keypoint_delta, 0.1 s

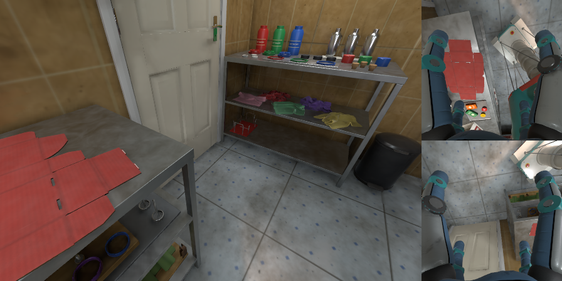R 349 -185 244, 0 100 0, -100 0 0, 126, tips 0 -73 123, 72 0 123, 0 72 123, -72 0 123. L -20 -191 254, 0 100 0, 100 0 0, 126, tips 0 73 123, 73 0 123, 0 -73 123, -73 0 123. Base. Head 0 34. Camera 1056, 0 57 82, 100 0 0

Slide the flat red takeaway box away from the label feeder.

R501500499499500501499500501 L501500499 B498497528
